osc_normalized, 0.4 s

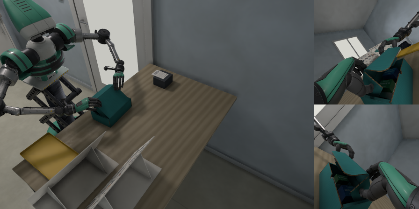R 554 -133 954, 47 57 -67, 45 50 74, 39, tips 15 19 125, 21 73 126, 4 73 125, -12 74 122, -27 76 109. L 572 64 954, 34 -65 -68, -35 58 -73, 38, tips 15 -20 124, 21 -74 125, 4 -73 125, -12 -73 122, -27 -75 109. Base. Camera 1357 -885 1931, -32 65 -69, 90 43 -1

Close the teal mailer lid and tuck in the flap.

[0.000, 0.005, 0.001, 0.001, -0.013, 0.000, 0.26, 0.003, 0.007, 0.001, 0.000, 0.000, 0.000, 0.000, 0.000, 0.000, 0.000, 0.000, 0.000, 0.000, 0.000, 0.000, 0.000, 0.000, 0.000, 0.000, 0.000, 0.000, 0.57, -0.005, -0.031, -0.006, 0.000, 0.011, 0.002, 0.000, 0.017, 0.000, 0.000, 0.020, 0.000, 0.000, 0.020, 0.000, 0.000, 0.000, 0.000]
